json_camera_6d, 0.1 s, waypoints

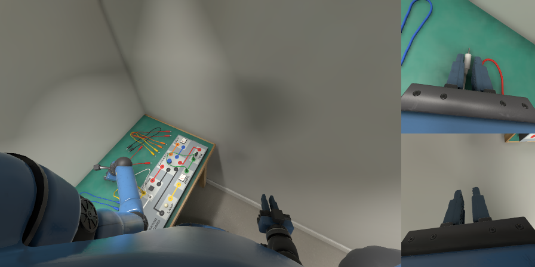R 253 251 611, 14 -43 89, -99 -13 9, 18. L -518 237 904, -68 40 62, 4 -81 58, 18. Base. Camera 900, 0 -57 -82
{"right": {"position": [0.253, 0.251, 0.611], "rotation": [-0.076, 0.894, 0.441, -0.988, -0.129, 0.091], "gripper": 0.018}, "left": {"position": [-0.518, 0.237, 0.904], "rotation": [-0.734, -0.417, -0.535, 0.041, -0.815, 0.579], "gripper": 0.018}, "base": [0.000, 0.000, 0.000]}

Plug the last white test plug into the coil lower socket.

{"right": {"position": [0.253, 0.251, 0.611], "rotation": [-0.076, 0.894, 0.441, -0.987, -0.129, 0.091], "gripper": 0.018}, "left": {"position": [-0.522, 0.240, 0.908], "rotation": [-0.734, -0.417, -0.535, 0.042, -0.815, 0.578], "gripper": 0.018}, "base": [0.000, 0.000, 0.000]}
